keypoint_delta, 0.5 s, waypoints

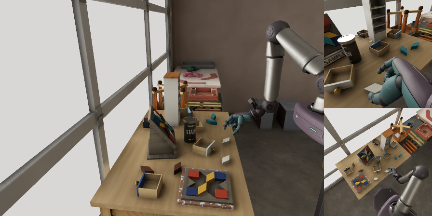R 342 554 1097, -59 75 -30, -45 0 89, 36, tips 15 12 124, 15 82 126, 6 43 74, -10 40 66, -22 39 59. Base. Camera 628, -1 35 94, 100 4 0

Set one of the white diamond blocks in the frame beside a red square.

R515512510501503503501503514t500500501i500500500m500500500r500500500l500500500 B500500500
